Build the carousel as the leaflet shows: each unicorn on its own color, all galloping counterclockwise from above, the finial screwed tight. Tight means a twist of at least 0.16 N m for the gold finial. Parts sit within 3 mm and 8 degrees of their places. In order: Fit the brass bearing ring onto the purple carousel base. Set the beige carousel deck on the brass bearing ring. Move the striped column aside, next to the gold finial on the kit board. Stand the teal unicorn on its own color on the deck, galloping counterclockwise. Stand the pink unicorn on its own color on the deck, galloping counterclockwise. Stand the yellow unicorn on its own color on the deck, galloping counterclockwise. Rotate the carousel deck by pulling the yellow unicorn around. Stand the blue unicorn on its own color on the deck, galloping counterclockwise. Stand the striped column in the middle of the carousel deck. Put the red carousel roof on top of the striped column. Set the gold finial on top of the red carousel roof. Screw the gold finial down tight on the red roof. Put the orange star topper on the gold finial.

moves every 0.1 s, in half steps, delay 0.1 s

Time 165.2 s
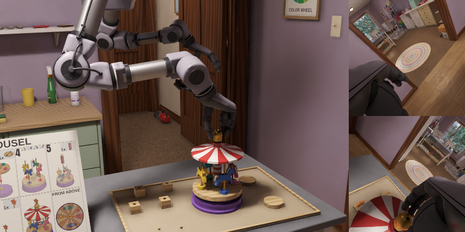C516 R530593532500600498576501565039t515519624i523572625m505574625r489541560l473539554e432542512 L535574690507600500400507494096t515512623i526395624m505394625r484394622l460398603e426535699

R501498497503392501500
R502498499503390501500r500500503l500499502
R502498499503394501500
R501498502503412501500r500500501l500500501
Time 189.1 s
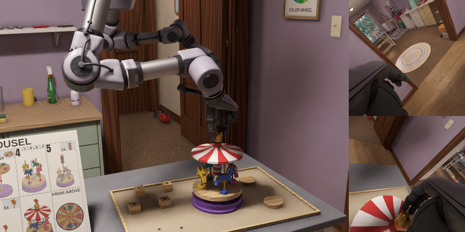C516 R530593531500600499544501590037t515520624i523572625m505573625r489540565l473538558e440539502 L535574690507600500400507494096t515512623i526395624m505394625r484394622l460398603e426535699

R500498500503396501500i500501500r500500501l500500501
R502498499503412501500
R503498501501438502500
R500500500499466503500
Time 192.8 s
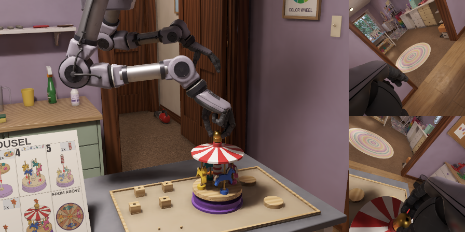C516 R531593531500600500599500484021t514527624i522564625m505563625r488542556l472539551e427546546 L535574690507600500400507494096t515512623i526395624m505394625r484394622l460398603e426535698

R498502501500496500500t499500500i500500499m500501500r500499501l500500501
R498502501500494500500i500501500
R498502501501490502500t500499500
R500502500501472502500i500501500m500501500
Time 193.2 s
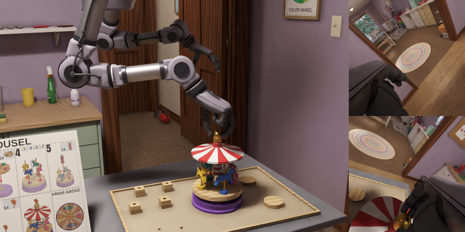C516 R531593531500600500599500487024t514525624i522565625m505564626r488542556l472539552e426546545 L535574690507600500400507494096t515512623i526395624m505394625r484394622l460398603e426535698

R500500500500452500500t500497500i500502500m500503500
R500500500500426500500t500494500i501506500m500508500r500499503l500499502
R500500500500404500500t500495500m500509499r500499505l500499504
R502498499500390500500t501498500m500505499r500499506l500499505
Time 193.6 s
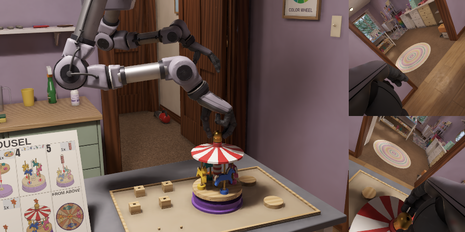C516 R530593532500600500598501520031t514522624i522569625m505568626r488541557l473539553e427545529 L535574690507600500400507494096t515512623i526395624m505394625r484394622l460398603e426535699

R500498500503392501500i500502500m500501500r500499506l500499505
R500498500503390501500
R501498497503390501500
R502498499503390501500r500500501
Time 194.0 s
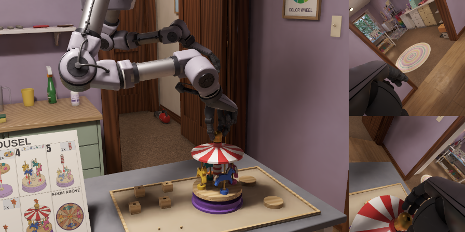C516 R530594531500600498554501584038t515520624i523573625m505573625r489540565l473537559e439539502 L535574690507600500400507494096t515512623i526395624m505394625r484394622l460398603e426535699

R503496501503396501500
R503498501503412501500
R503498501501436502500
R500498500499466503500
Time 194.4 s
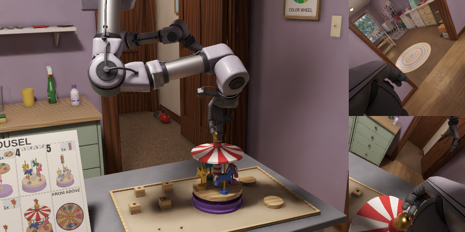C516 R530593531501600500482500598038t515520624i523573625m505573625r489540566l473537559e458544505 L535574690507600500400507494096t515512623i526395624m505394625r484394622l460398603e426535698

hold
hold
R502500499500500500500
hold
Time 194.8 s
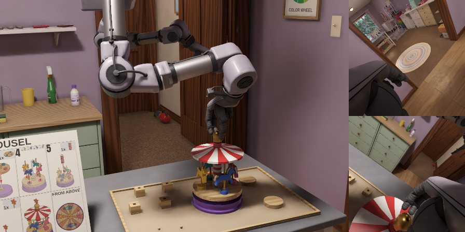C516 R530593531500600500468500595038t515520624i523573625m505573625r489540566l473537559e462546508 L535574690507600500400507494096t515512623i526395624m505394625r484394622l460398603e426535698

Rt500501500i500499500m500498500
Rt500504500i500496500m500495500
R503498501500502500500t500504500m500495500
R503498501500504500500t500504500i500496500m500495500
R502500499500504500500t500503500i500496500m500495500
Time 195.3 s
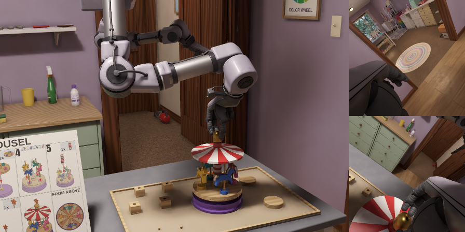C516 R531593531500600500468500595031t515523624i523570625m505569625r489540566l473537559e462545508 L535574690507600500400507494096t515512623i526395624m505394625r484394622l460398603e426535698

R499500498500504500500t500503500i500496500m500495500
R500500500500504500500t500503500i500496500m500495500
R500500500500504500500t500499500i500501500m500499499
Rt501506499i500498499m500497498
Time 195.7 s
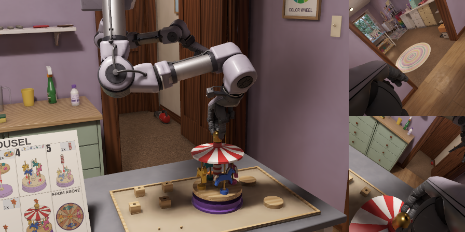C516 R531593531500600500471500596024t515526624i522566625m505564626r489540566l473537559e461545508 L535574690507600500400507494096t515512623i526395624m505394625r484394622l460398603e426535698

R500500500500504500500t501513497i500495498m500494497r500500497l500500498
R500502500500508500500t502517495i499492498m500492497
R498502501502524499500t502516495m500492497r500500497l500500497
R498502501500546500500t502517495i499491498m500492497r500500497
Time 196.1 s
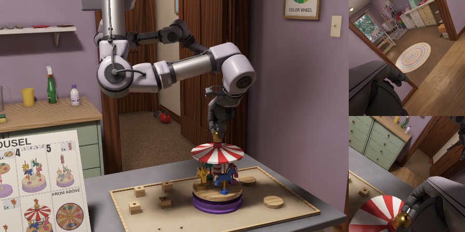C516 R531593531500600500475500597021t515528624i522565625m505563625r489540563l473537557e461545507 L535574690507600500400507494096t515512623i526395624m505394625r484394622l460398603e426535698

R498502501500574500500t502518495m500492497l500500498
R498504501500598500500t503518495r500500497l500500498
R498504501502608499500r500501497l500500498
R499504503502606499500l500501498
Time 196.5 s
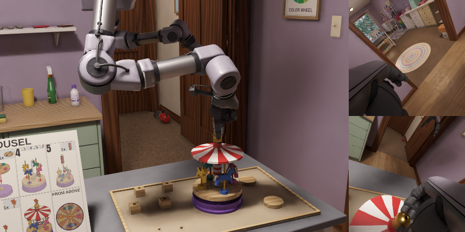C516 R531593531499600500525501597020t514528624i522565625m505562625r489540560l473537555e448540500 L535574690507600499400507494096t515512623i526395624m505394625r484394622l460398603e426535699

R499504503500608500500
R499502503499610498500r500501498l500501498
R499502503499610498500
R499504503499604498500
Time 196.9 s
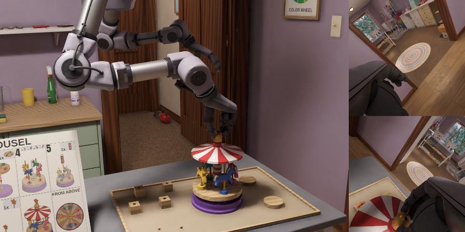C516 R531593531499600501587500549020t514528624i522564625m505561624r488541557l473538553e431542513 L535574690507600500400507494096t515512623i526395624m505394625r484394622l460398603e426535699

R500502504497586499500r500502499l500501499
R502502504498562501500
R502504504498534501500
hold
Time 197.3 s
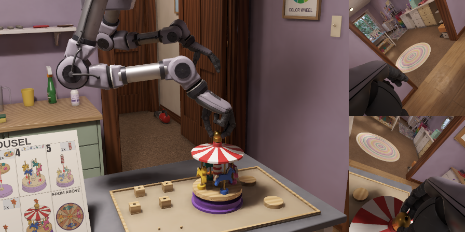C516 R531593531500600501599500488020t513528624i522564625m505562625r488543556l472539551e427546542 L535574690507600500400507494096t515512623i526395624m505394625r484394622l460398603e426535698

Rt505519494l500501500
R502502504
R501500502
hold
